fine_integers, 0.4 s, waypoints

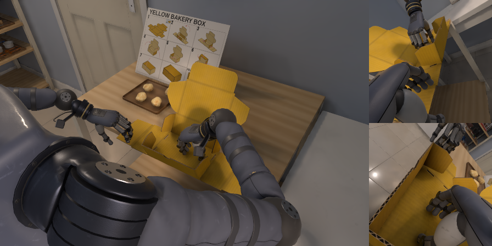R 501 -49 798, 11 2 -99, -3 100 2, 43, tips 15 16 124, 21 75 125, 4 75 126, -13 75 122, -28 77 110. L 416 204 801, 10 -29 -95, -42 85 -31, 57, tips 15 -11 125, 21 -83 125, 4 -83 125, -12 -83 122, -28 -85 109. Base. Camera -24 -417 1500, 60 45 -66, 56 -82 -5
50099,-4914,79804,-392,30300,257,4339,1533,1623,12413,2093,7472,12543,406,7452,12554,-1252,7547,12210,-2760,7732,10964,41586,20423,80142,-6929,29896,-4798,5674,1456,-1082,12454,2081,-8256,12519,412,-8256,12509,-1234,-8289,12163,-2806,-8482,10890,0,0,0

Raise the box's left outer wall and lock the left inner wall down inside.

50142,-5274,78298,-351,30363,-3,3333,1563,2474,12300,2096,7026,12449,406,7252,12454,-1249,7553,12206,-2754,7750,10963,43164,20715,78197,-6062,28396,-8556,5683,1450,-1023,12420,2077,-8291,12517,415,-8264,12507,-1231,-8306,12165,-2759,-8430,10893,2,0,2
